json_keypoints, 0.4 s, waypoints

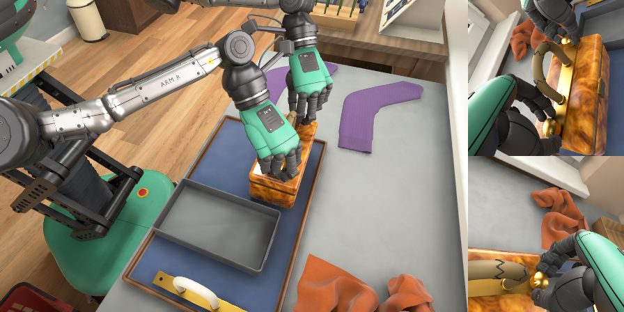R 636 -15 848, 0 1 -100, 82 -58 0, 22, tips 15 28 125, 24 64 126, 6 65 125, -10 40 66, -22 39 59. L 652 137 847, 1 0 -100, -51 86 0, 24, tips 15 -24 124, 23 -63 125, 6 -64 125, -10 -40 66, -22 -40 59. Camera 662 -340 1270, -20 60 -78, 96 29 -3
{"right": {"points": [635.6, -15.7, 968.2, 618.9, -2.9, 848.2, 652.9, -26.8, 848.1], "thumb": [14.6, 28.2, 124.7], "index": [23.6, 64.4, 125.7], "middle": [6.0, 65.1, 125.4], "ring": [-10.3, 39.9, 65.9], "little": [-21.6, 39.2, 59.2]}, "left": {"points": [650.6, 137.1, 966.5, 640.4, 156.2, 846.5, 663.0, 118.2, 846.6], "thumb": [14.9, -24.4, 124.3], "index": [23.2, -63.0, 125.4], "middle": [6.3, -64.3, 124.9], "ring": [-9.6, -40.4, 65.5], "little": [-21.7, -39.5, 59.3]}}

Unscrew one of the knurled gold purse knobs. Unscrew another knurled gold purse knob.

{"right": {"points": [635.6, -16.2, 967.2, 624.3, -12.9, 847.2, 646.6, -17.9, 847.2], "thumb": [15.9, 36.8, 122.2], "index": [22.8, 59.1, 123.5], "middle": [6.0, 62.4, 123.8], "ring": [-10.3, 39.8, 61.8], "little": [-20.6, 39.3, 56.2]}, "left": {"points": [650.4, 137.1, 965.7, 643.3, 145.4, 845.7, 659.2, 129.3, 845.7], "thumb": [16.9, -48.0, 117.3], "index": [22.2, -53.6, 121.8], "middle": [6.0, -56.4, 121.6], "ring": [-9.6, -40.4, 61.3], "little": [-20.1, -39.5, 55.1]}}
